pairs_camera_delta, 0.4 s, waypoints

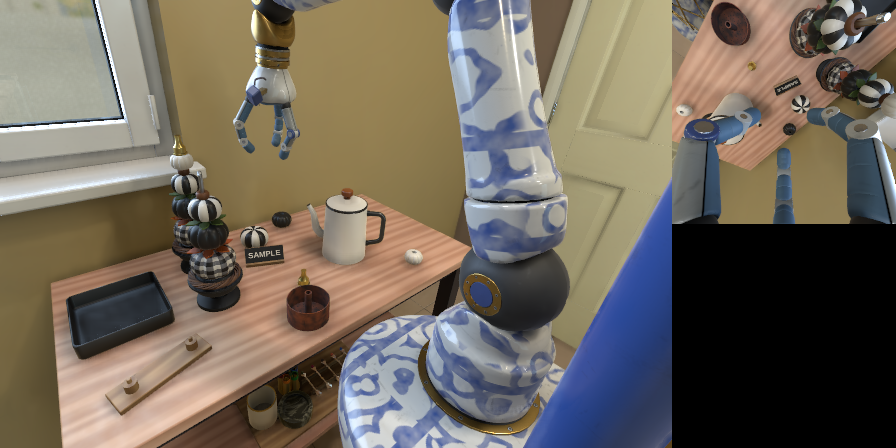R -133 -157 665, -14 83 55, -77 -43 46, 60, tips 0 -38 147, 33 19 146, -33 19 146. Base. Camera 1258, 4 -88 -47

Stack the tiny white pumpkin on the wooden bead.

position x=+126 y=+46 z=+69 rotation rx=+2.6 ry=+2.9 rz=+4.7 grip=+1 thumb thumb_x=+0 thumb_y=+1 thumb_z=+0 index index_x=+0 index_y=+0 index_z=+0 middle middle_x=+0 middle_y=+0 middle_z=+0 | base forward=+0 left=+0 turn_left=+0.0
